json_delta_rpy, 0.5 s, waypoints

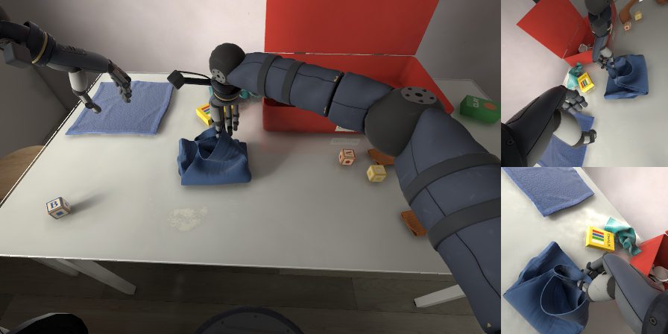R 579 137 77, -31 -3 -95, 89 34 -30, 0, tips 19 47 122, 24 59 127, 5 52 124, -12 50 122, -28 52 110. L 542 371 192, 0 0 -100, -71 70 0, 50, tips 15 -15 124, 21 -79 125, 4 -79 125, -13 -80 122, -28 -82 109. Base. Head 6 52. Camera 125 8 531, 61 6 -79, 10 -99 0

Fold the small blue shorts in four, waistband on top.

{"right": {"position": {"x": 12.4, "y": 1.2, "z": -29.9}, "rotation": {"roll": -1.3, "pitch": 3.5, "yaw": -2.2}, "thumb": {"thumb_x": 1.5, "thumb_y": 31.4, "thumb_z": -20.0}, "index": {"index_x": -4.7, "index_y": -26.0, "index_z": -12.4}, "middle": {"middle_x": -0.4, "middle_y": -8.3, "middle_z": -5.1}, "ring": {"ring_x": 0.0, "ring_y": 0.3, "ring_z": 0.0}, "little": {"little_x": -0.1, "little_y": 0.4, "little_z": 0.0}}, "left": {"position": {"x": -0.1, "y": 0.0, "z": 0.1}, "thumb": {"thumb_x": 0.1, "thumb_y": 0.0, "thumb_z": 0.0}, "index": {"index_x": 0.0, "index_y": 0.3, "index_z": 0.0}, "middle": {"middle_x": 0.0, "middle_y": 0.5, "middle_z": 0.0}, "ring": {"ring_x": 0.1, "ring_y": 0.4, "ring_z": 0.0}, "little": {"little_x": 0.1, "little_y": -0.2, "little_z": 0.0}}, "head": {"pan": 0.0, "tilt": -0.2}}
